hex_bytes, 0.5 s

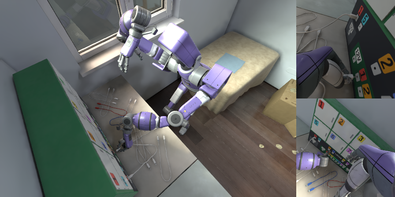R -116 517 550, 0 100 0, -70 0 -72, 96, tips 15 -12 123, 21 106 124, 4 106 125, -13 107 122. L -264 959 226, -72 62 -32, -62 -36 70, 0, tips 15 -35 124, 16 -56 126, 7 -45 62, -11 -43 56. Base. Camera 1006, -6 84 54, 100 7 0

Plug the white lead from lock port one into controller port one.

80080080080080080000080080080080080080080080080080080080081F800829800800800FFF800800800800800800800800800800800800800800800
